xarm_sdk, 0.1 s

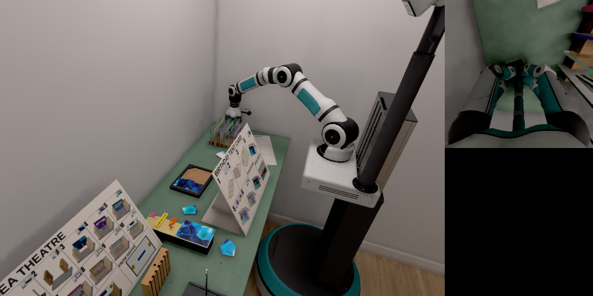R 648 -333 25, 0 0 -100, 76 65 0, 14, tips 0 -15 147, 15 -5 147, 9 12 147, -9 12 146, -15 -5 146. Base. Camera 195 1098 841, 28 -79 -55, -93 -37 4
arm.set_servo_cartesian([647.6, -333.4, 24.6, 180.0, 0.1, 130.3])
arm.set_gripper_position(77)
arm.move_thumb(0.0, -15.4, 146.5)
arm.move_index(14.7, -5.1, 146.6)
arm.move_middle(8.9, 11.7, 146.5)
arm.move_ring(-9.3, 12.4, 146.5)
arm.move_little(-14.8, -4.8, 146.5)
base.move(0.0, 0.0, 0.0)

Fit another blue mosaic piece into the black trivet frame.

arm.set_servo_cartesian([662.4, -332.8, 20.6, 180.0, 0.0, 130.8])
arm.set_gripper_position(85)
arm.move_thumb(0.0, -15.3, 146.7)
arm.move_index(14.7, -4.9, 147.2)
arm.move_middle(8.9, 12.7, 147.0)
arm.move_ring(-9.7, 12.4, 146.9)
arm.move_little(-14.6, -5.1, 146.9)
